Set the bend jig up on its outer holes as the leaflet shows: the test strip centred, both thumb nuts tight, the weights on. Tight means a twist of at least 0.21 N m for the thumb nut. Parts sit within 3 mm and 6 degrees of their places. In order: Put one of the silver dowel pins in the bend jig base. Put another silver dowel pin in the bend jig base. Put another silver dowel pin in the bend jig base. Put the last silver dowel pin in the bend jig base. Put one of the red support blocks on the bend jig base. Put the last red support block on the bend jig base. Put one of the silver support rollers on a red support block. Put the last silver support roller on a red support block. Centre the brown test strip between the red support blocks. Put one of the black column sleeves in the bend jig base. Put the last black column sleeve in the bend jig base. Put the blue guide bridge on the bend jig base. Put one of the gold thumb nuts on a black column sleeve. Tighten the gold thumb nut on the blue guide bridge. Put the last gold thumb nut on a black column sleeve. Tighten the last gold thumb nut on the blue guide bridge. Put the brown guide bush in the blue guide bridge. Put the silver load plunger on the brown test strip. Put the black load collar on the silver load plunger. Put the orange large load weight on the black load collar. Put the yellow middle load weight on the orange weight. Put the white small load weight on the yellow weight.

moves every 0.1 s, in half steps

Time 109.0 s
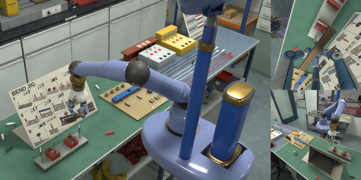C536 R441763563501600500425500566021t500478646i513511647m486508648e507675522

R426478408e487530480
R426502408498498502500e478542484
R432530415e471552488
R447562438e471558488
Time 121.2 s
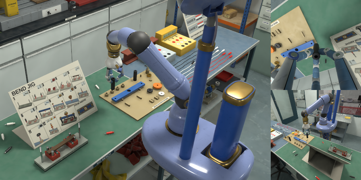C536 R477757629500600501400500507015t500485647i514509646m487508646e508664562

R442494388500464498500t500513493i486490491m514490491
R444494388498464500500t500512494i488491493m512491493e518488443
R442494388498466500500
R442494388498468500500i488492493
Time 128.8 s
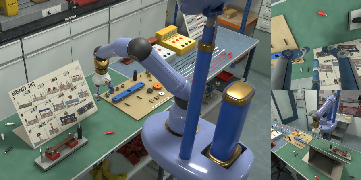C536 R465765606500600501400500491040t500472647i524514646m476514646e509663548

B500503500
B500512500
B500522500
B500528499
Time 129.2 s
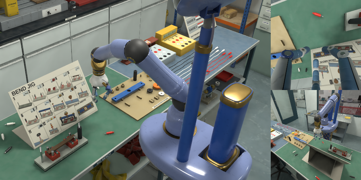C536 R461766601500600501400500491040t500472647i524514646m476514646e506663544

B500526499
B500517500
hold
hold
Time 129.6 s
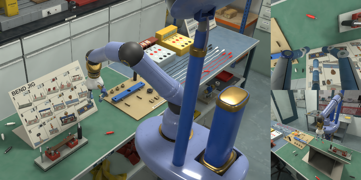C536 R457765597500600501400500491040t500472647i524514646m476514646e501663538

hold
hold
hold
R500500502
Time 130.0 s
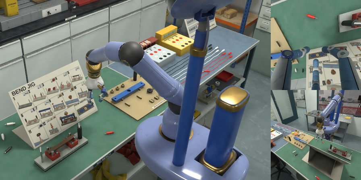C536 R457765596500600501400500491040t500472647i524514646m476514646e501663538

hold
hold
hold
R514502526500504500500
R526504554500508500500
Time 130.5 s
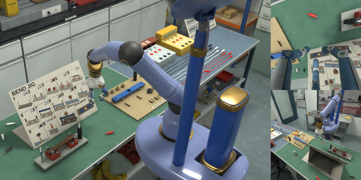C536 R459766600500600501400500493040t500472647i524514646m476514646e501664540

R538506580500516500500
R548508596500522500500e482514555
R555510607500526500500e480520564
R558510612500530500500e481526570
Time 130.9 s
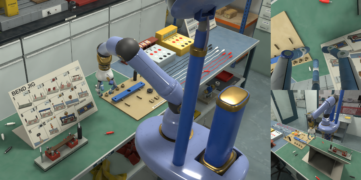C536 R469768621500600501400500509040t500472647i524514646m476514646e497666552

R556510612500534502500e484528575
R556510612500536502500e487532579
R556510612502536500500e490536582
R558510610502538500500e496540583
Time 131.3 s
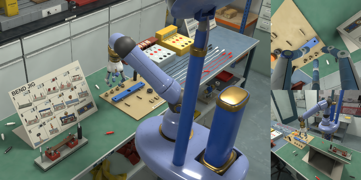C536 R482770645500600500407500536040t500472647i524514646m476514646e494673569

R558510610500538500500e503544587
R556510612500538502500e510548590
R554510613502536502500e517550593
R556510612502534500500e527554592
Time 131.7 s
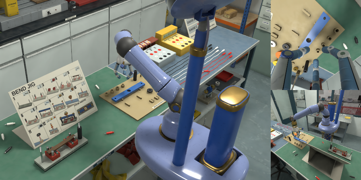C536 R494773670500600499420501560040t500472647i524514646m476514646e496684589

R556510612502532500500e538560596
R554510611502530502500e550562595
R551510607502526502500e564564592
R547512598502520502500e573568586
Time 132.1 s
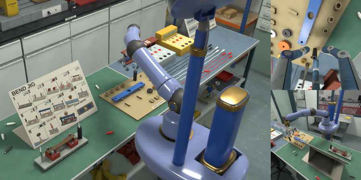C536 R504775690501600499433501574040t500472647i524514646m476514646e507698610

R532522571502514502500
R519528541502508502500
R506518519
hold
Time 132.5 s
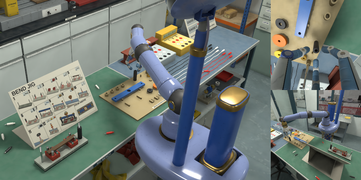C536 R510779701500600499439501579040t500472647i524514646m476514646e517708620

hold
hold
hold
hold
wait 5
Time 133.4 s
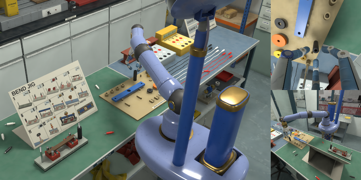C536 R510779701500600500438500579040t500472647i524514646m476514646e517708620

R498516498t500505500i497498500m504498500
R498534498
R498538500t500505500m504498500
R500530500t500505500i497498500m504498500
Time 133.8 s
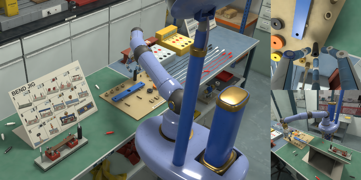C536 R509785701500600500438500579032t500477646i522512646m479512646e516711620

R500516500t500505500i497498500m504498500
R500506500t500505500i497498500m504497500
Rt500505500i496498500m504497500
Rt500505500m504497500
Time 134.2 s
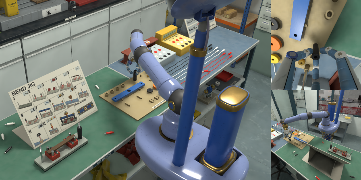C536 R509787701500600500438500579023t500482647i518510646m483510647e516712621

Rt500499500i496498501m504498500
Rt500499500m500500499
Ri496498500m499500499
Rt500503499i497499499m503498499
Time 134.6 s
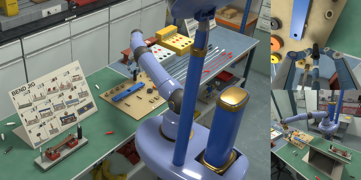C536 R509787701500600500438500579020t500482647i515509647m484509646e516712621

R500494500t500508497i493496496m510495496
R500470498t500511495i490494494m514492494
R496446491t500512494i487492492m514492492
R478442458500496500500t500511495m513492493
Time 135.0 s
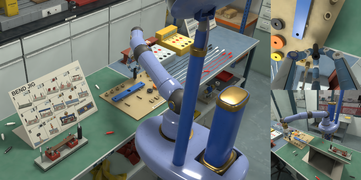C536 R509781700500600500438500579016t500484646i514508646m486508646e516708619

R458452421500492500500t500512494i486491491m514491492e428426424
R442466396500488500500t500513493i484490490m516490490e419426403
R438478389500486498500t500515492i483489489m518489489e430432399
R440484386500484498500e445440400
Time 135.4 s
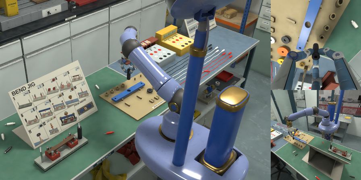C536 R498774681499600501432499573016t500484646i514508646m486508646e500692601

R437484385498484498500t500515493e457446399
R437484385498482498500e466452403
R435486385498480498500e474456403
R435486385498480498500e485460405
